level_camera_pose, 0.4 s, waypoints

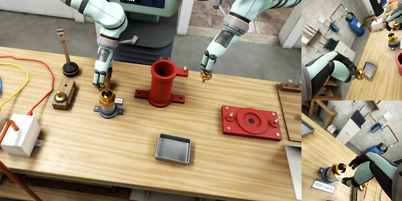R -108 656 550, 0 100 -1, -39 -1 -92, 38, tips 13 15 105, 18 65 106, 3 65 105. L 192 501 482, -1 100 0, 60 0 80, 6, tips 13 -30 104, 18 -48 105, 3 -47 105. Base. Camera 803, 5 81 59, 100 -7 0
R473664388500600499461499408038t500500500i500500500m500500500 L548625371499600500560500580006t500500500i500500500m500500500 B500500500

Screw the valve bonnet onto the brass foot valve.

R468671406500600500472500404063t500486500i500513500m500512500 L548625371500600500560500580000t501494498i500505498m501503499
